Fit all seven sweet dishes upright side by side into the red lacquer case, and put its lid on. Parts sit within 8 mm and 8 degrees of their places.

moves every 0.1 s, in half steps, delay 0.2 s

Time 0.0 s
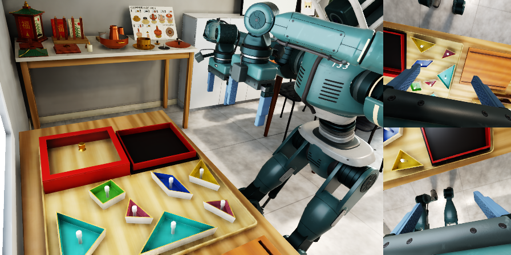C529 R534598487500600500456500590110e530556561 L540575408500600500543500410110e607531375

hold
B502498496
B506493486
B512486473
B519479459
B524473447
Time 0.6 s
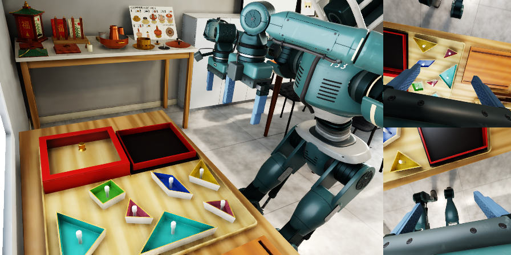C529 R532598490500600500459500591110e530556563 L537574411499600500541500409110e604531375

B528468437
B530465430
B532463426
B532462425
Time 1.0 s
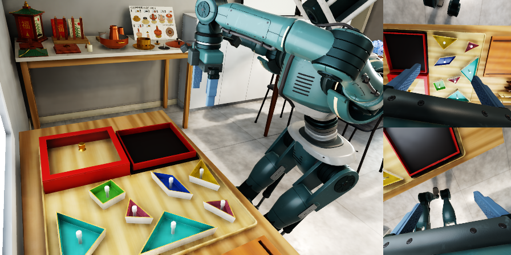C529 R520598513500600500474500596110e530556583 L512575435500600500525500403110e576531387

B532462426
B530465432
B527469439
B523474448
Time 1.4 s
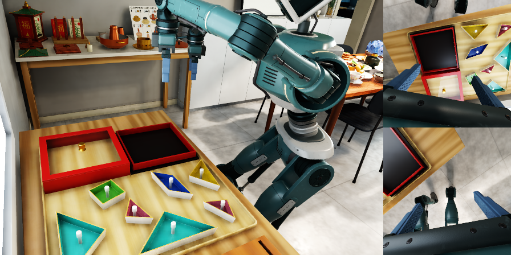C529 R510598547500600500495500600110e535556613 L485575472500600500504500400110e538531412

B517480460
B512487473
B506494487
hold
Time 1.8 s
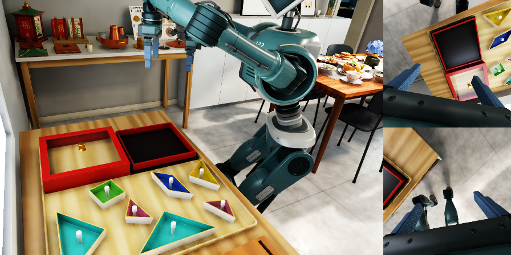C529 R508598570500600500509500600110e542556634 L473575499500600500490500400110e514531434

hold
hold
hold
hold
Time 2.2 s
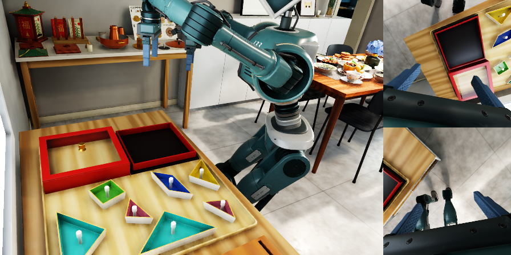C529 R508598572500600500510500599110e543556637 L472575501500600500489500401110e511531438

hold
L498500493500496500460
L498502482500486500460
L492508452500466497460
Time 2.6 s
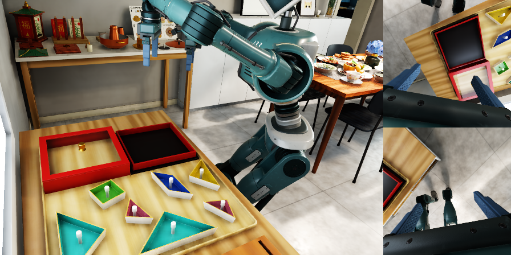C529 R508598572500600500510500599110e543556637 L472575501500600500489500401109e511531438

L487514421500446494460
L481526392502424491460
L479536374502408491460e534522417
L477548361505400491460e540528413
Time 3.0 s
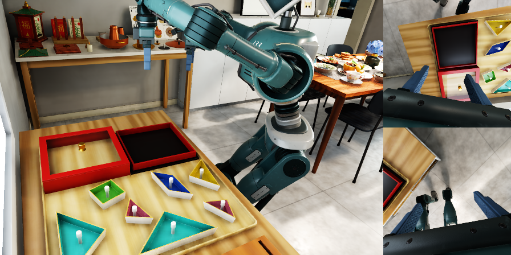C529 R508598572500600500510500599110e543556637 L470577490502600500518500402073e513532432

L475558363505398491460e545532417
L475572363507398493468
L474584364507400495500
L472594360508398497500
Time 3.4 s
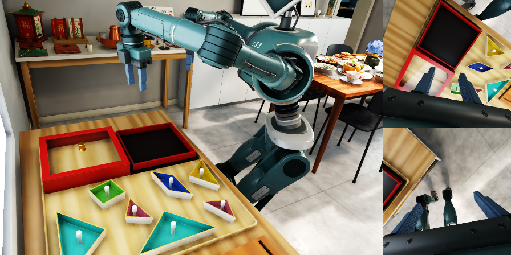C529 R508598572500600500510500599110e543556637 L465587462506600508578500437046e521538414

L471598361510398498500
L471598361508400500500
L470596363507400501500e535538467
L469592360507400504500e528534474
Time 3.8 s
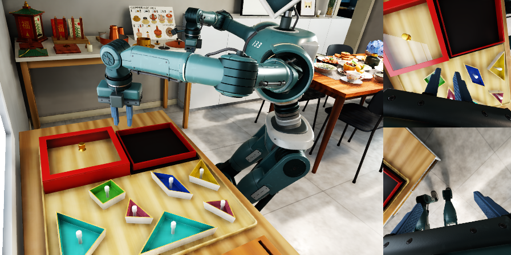C529 R508598572500600500510500599110e543556637 L459607433499598517600500506028e530549401

L468588359507400507500e519534482
L466578357506400508500e511530491
L466566357503398508500
L468550364502404510500
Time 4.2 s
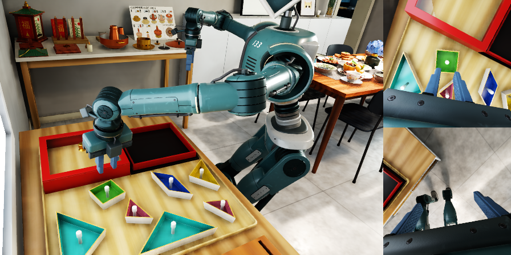C529 R508598572500600500510500599110e543556637 L453626404484597517571499570028e536557395

L471540373502412510500
L477526402500432508500
L482516436497454506500
L487508470499476504500
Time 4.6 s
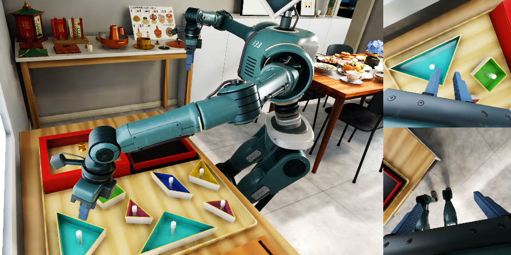C529 R508598572500600500510500599110e543556637 L448636376471596504513499599028e534563396

hold
hold
hold
L499500501
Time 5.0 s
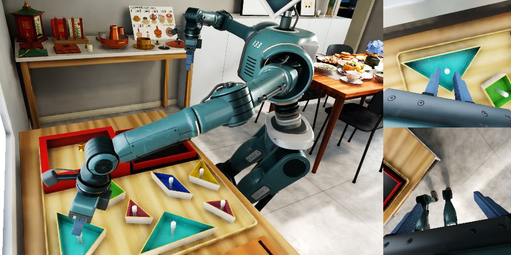C529 R508598572500600500510500599110e543556637 L446638370469595499497500600028e531566398

hold
hold
L497506500
L494514500
L497524500
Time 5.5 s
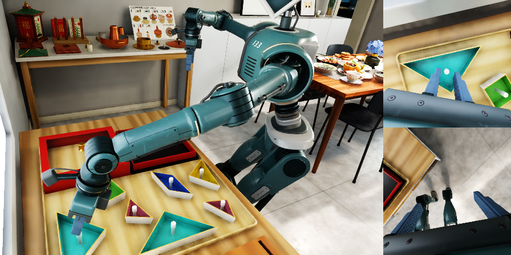C529 R508598572500600500510500599110e543556637 L446638370469595499498500600028e530566398

L499530501
L499526499
L499520499500500500473
L500512500
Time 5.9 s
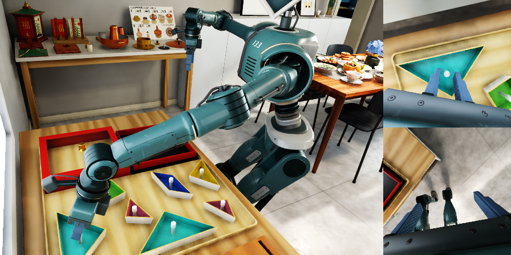C529 R508598572500600500510500599110e543556637 L445643370469595499498500600028e529568399

L500506500
L500504500
L500502500
hold
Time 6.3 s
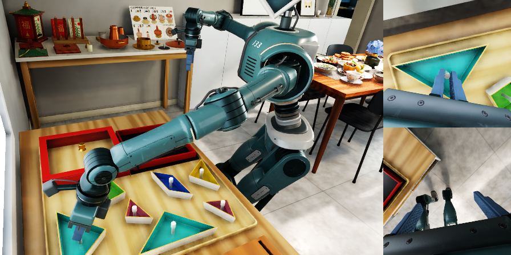C529 R508598572500600500510500599110e543556637 L445645370469595500498500600013e528570400

L500498500
L500490500
L502476504
L503448521
L507428544
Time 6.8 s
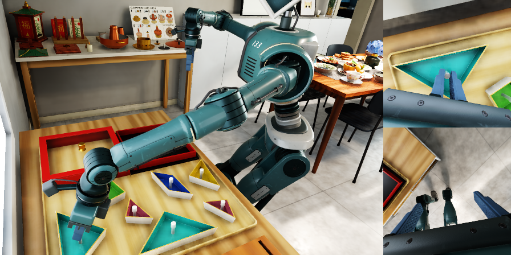C529 R508598572500600500510500599110e543556637 L445645370469595499498500600012e528570400

L513430576
L519450605
L523474625e540490476
L523490630
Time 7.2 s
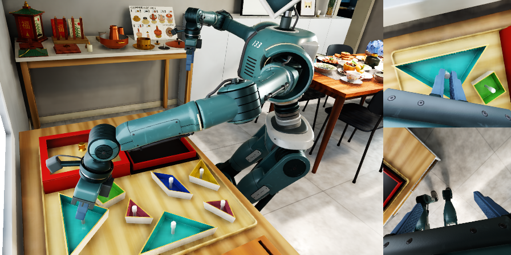C529 R508598572500600500510500599110e543556637 L447633378469595499497500600012e535561395

L525498635
L523498636
L523500636
L523498636
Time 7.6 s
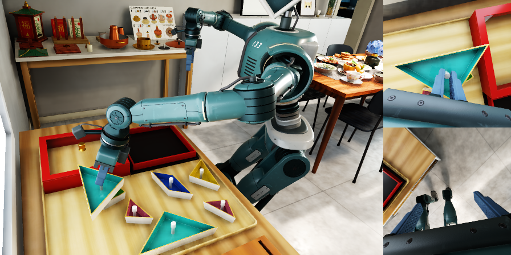C529 R508598572500600500510500599110e543556637 L451629404469595499497501600012e541560392

L525500635e460484526
L525500635e455478532
L525500632e447480541
L526498633e442484550
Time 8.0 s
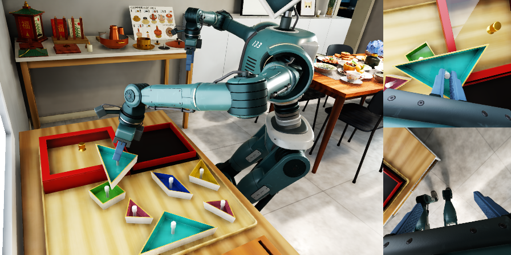C529 R508598572500600500510500599110e543556637 L456629433469595499498501600012e535557395

L523500628e440484559
L521500615
L516506590
L512512562
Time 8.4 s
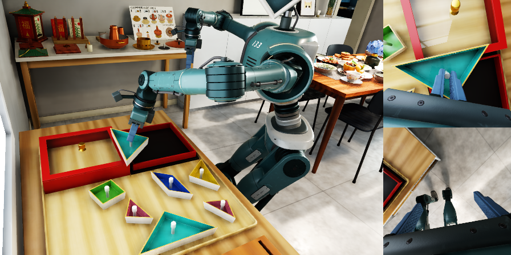C529 R508598572500600500510500599110e543556637 L461630463469595499497501600012e521553408

L506514529
L502510510
hold
hold
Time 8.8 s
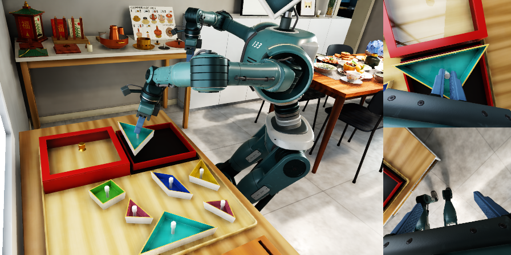C529 R508598572500600500510500599110e543556637 L463632474469595499497500600012e516553413

hold
hold
L500506500
L497514500
L499526501
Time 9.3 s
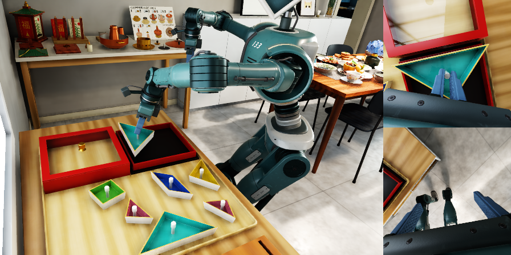C529 R508598572500600500510500599110e543556637 L463632474469595499498500600012e516554413

L500530500
L501532499499500501500
L500530500
L500524500
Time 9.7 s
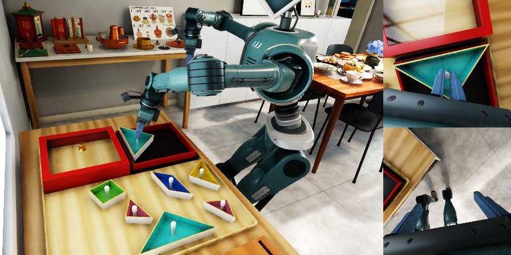C529 R508598572500600500510500599110e543556637 L463638474469595499497500600012e515556414

L500516500
L500508500
L500504500500500500515
L500502500
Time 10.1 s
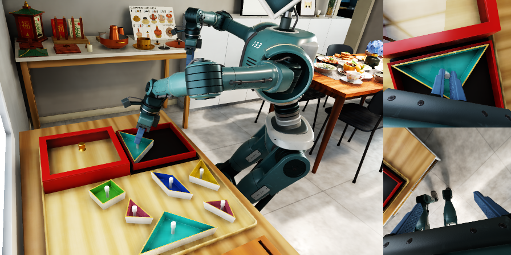C529 R508598572500600500510500599110e543556637 L463643474468595499497501600012e514559415

hold
hold
hold
hold
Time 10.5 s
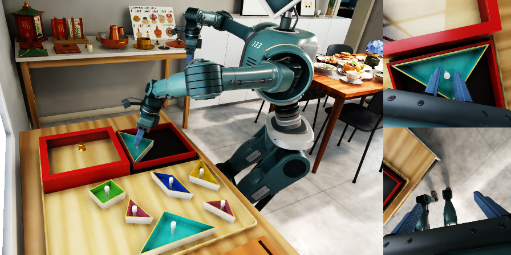C529 R508598572500600500510500599110e543556637 L463643474468595499497501600027e514559415

L501496501
L501488501e501490499
L501478499e504486496
L501466493e511482488
L505460483501500499500e519482479
L516468458501500496500e533484463
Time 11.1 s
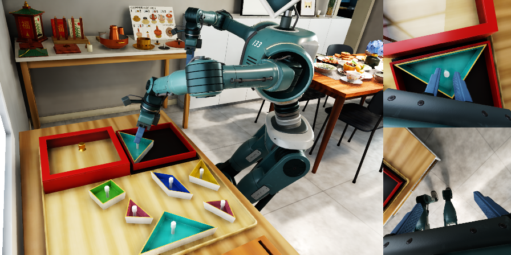C529 R508598572500600500510500599110e543556637 L463640474468595499498501600027e514558415

L530486430501500493500
L541498403499500489500
L547500384501500487500
L551502374501500487500
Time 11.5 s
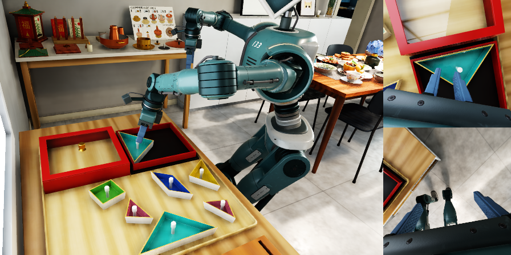C529 R508598572500600500510500599110e543556637 L468635463472596499498500600027e521555407

L552502372501500487500
L551500374499500489500
L552502372499500486500
L552502372499500486500
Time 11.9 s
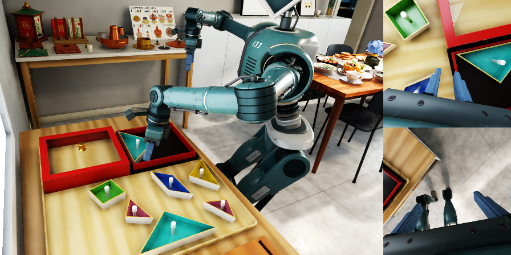C529 R508598572500600500510500599110e543556637 L478635437480598500498499600027e541559392

L552500372499500486500
L552500372499500489500
L551500374499500489500
L548502380499500486500
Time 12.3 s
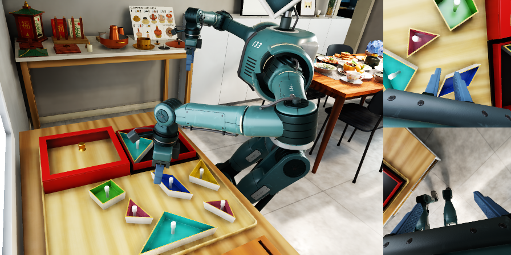C529 R508598572500600500510500599110e543556637 L489635411490599501498499600027e562566384

L546502388501500487500
L533508415500500492500
L524514441500500494500
L510514471
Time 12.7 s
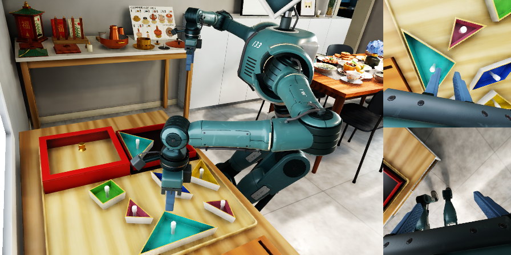C529 R508598572500600500510500599110e543556637 L499635387498600502497498600027e575570383

L504512490499500499500
hold
L500502500
hold
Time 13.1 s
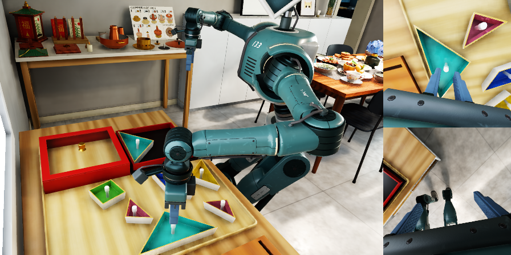C529 R508598572500600500510500599110e543556637 L502638381500600501497499600027e576571383

hold
L500508500
L500516497497500500500
L500524497
L501528499
L500526500
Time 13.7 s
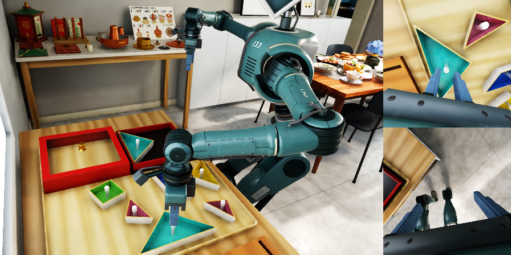C529 R508598572500600500510500599110e543556637 L502640381500600500497500600027e576570383

L500522500500500500473
L500512500
L500506500
hold
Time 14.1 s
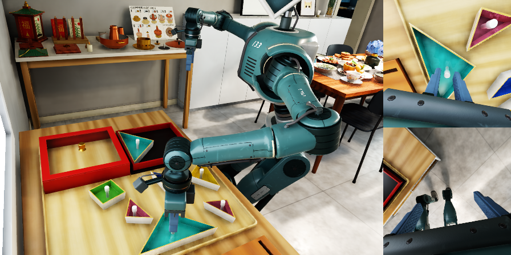C529 R508598572500600500510500599110e543556637 L502645381500600500497500600023e575570383

L500502500
hold
L500500500
L500490500
L499476504
L495448520e510506501
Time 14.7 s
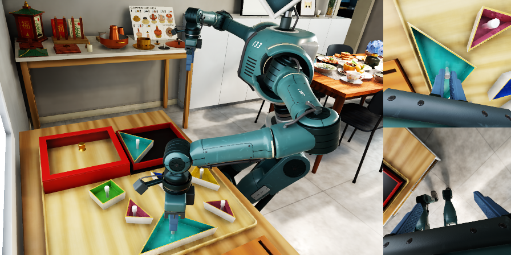C529 R508598572500600500510500599110e543556637 L502645381500600500497500600012e574570383

L492428542e507510501
L484430572
L482450599
L478476617
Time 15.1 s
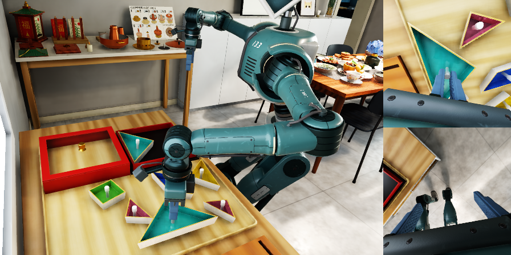C529 R508598572500600500510500599110e543556637 L501636385499600500497500600012e576571383

L479492623
L478498627
L476498629
L478498627
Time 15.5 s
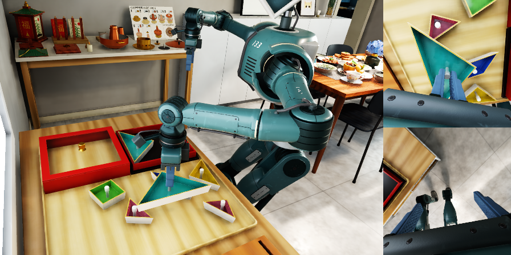C529 R508598572500600500510500599110e543556637 L497630407500600499497501600012e568568383

L478500627e408466531
L478500627e402462541
L476498626
L479498620
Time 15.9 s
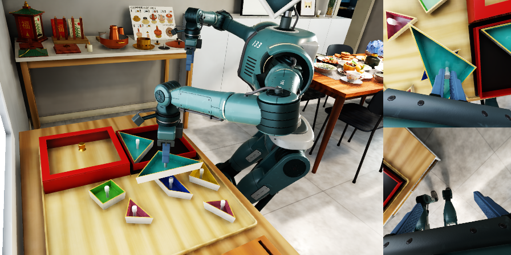C529 R508598572500600500510500599110e543556637 L492630434500600499497501600012e550562388

L479500610
L485506586
L489512557
L494514527
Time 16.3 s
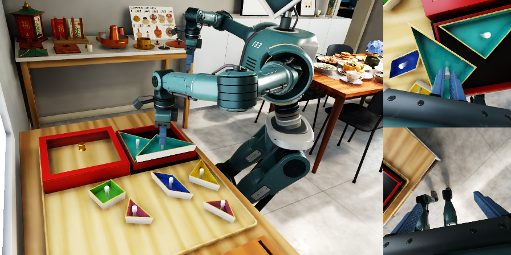C529 R508598572500600500510500599110e543556637 L487630459500600499497501600012e529556400

L496512510
hold
hold
hold
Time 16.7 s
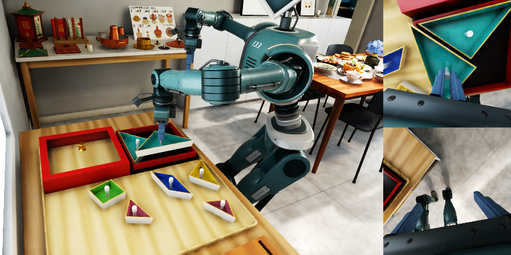C529 R508598572500600500510500599110e543556637 L486633467500600500497500600012e523557405

hold
hold
L501498499
hold
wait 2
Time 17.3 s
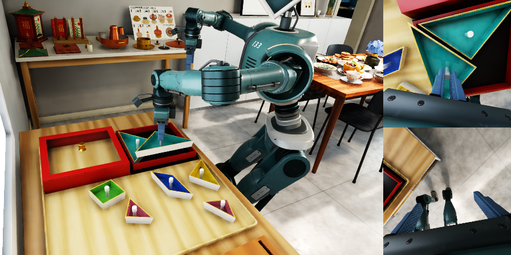C529 R508598572500600500510500599110e543556637 L486633467500600500497500600012e523557405

L500506500
L500514500501500499500
L500524500
L500530500
L500532500e492506506
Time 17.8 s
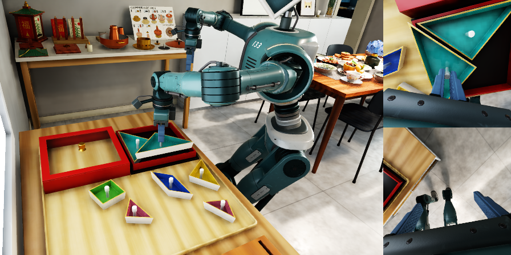C529 R508598572500600500510500599110e543556637 L486635467500600500497500600012e523557405

L500530500
L500524500
L501518501
L500508500
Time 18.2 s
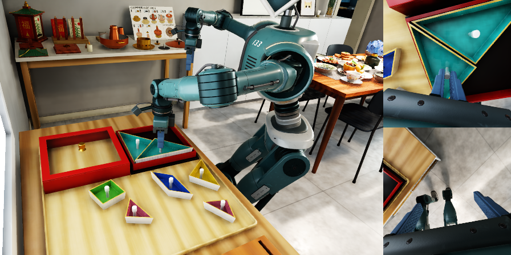C529 R508598572500600500510500599110e543555637 L486642467500600500497500600012e522559406

L500504500500500500515
hold
hold
hold
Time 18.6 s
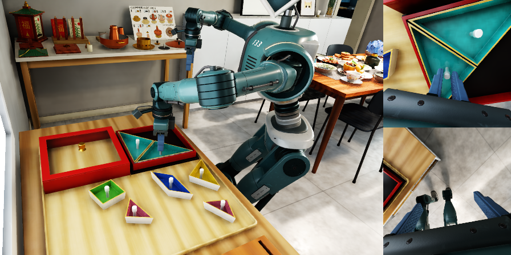C529 R508598572500600500510500599110e543556637 L486643467500600500497500600023e521560406

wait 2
L500498500
L500488500
L501478499
L505466494
L515458489
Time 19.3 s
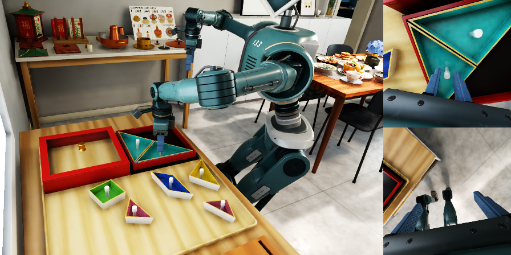C529 R508598572500600500510500599110e543556637 L486642467500600500497500600027e522560406

L538468472
L562484451
L588498428
L604500416
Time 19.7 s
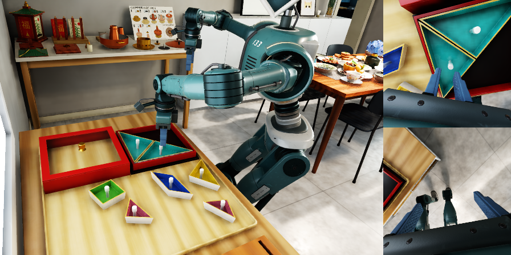C529 R508598572500600500510500599110e543556637 L489635464500600500498500600027e526558402

L608500414
L602502422500500500500
L577508440e627540469
L552514460e589532488
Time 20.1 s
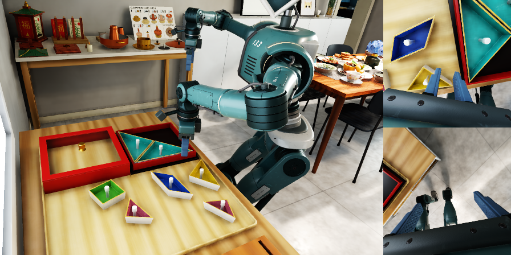C529 R508598572500600500510500599110e543556637 L512635446500600501497499600027e559565385

L526516477
L509512492
L503508497
hold
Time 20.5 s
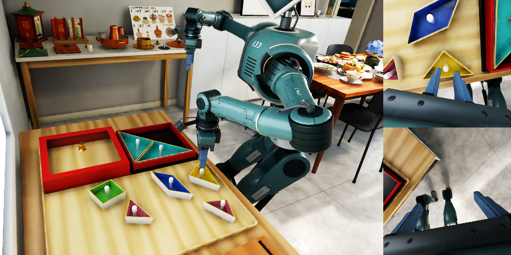C529 R508598572500600500510500599110e543556637 L521637439499600501497499600027e571569383

hold
hold
L500506500
L500516500499500501500
L500524500
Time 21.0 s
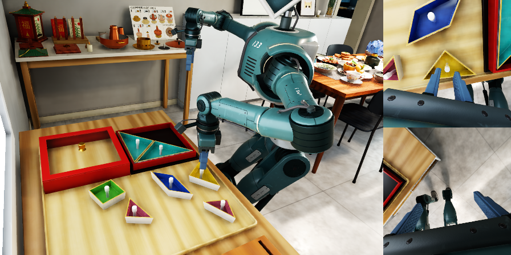C529 R508598572500600500510500599110e543556637 L522638438500600500497500600027e571569383

L500528500
L500526500
L500522500500500500473
L500514500
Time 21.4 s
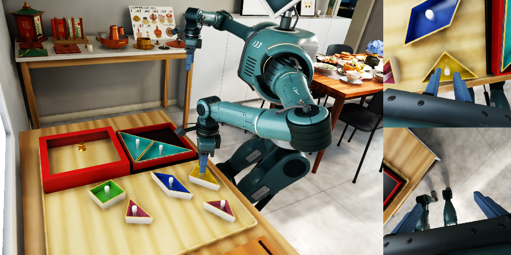C529 R508598572500600500510500599110e543556637 L522643438499600500497500600027e570569383

hold
L500502500
hold
hold
